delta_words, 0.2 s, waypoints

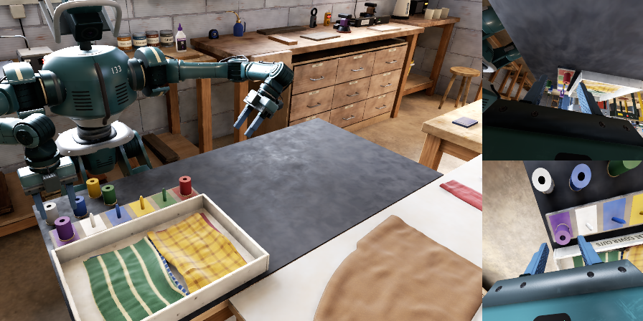R -433 540 692, 0 100 1, 81 0 59, 56. L 16 481 1039, -56 76 -32, 50 0 -87, 58. Base. Camera 651, 1 50 87, 100 -2 0

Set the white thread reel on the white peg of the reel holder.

R left 12 down 4 away 13 tipaway 0 L right 0 B500500500
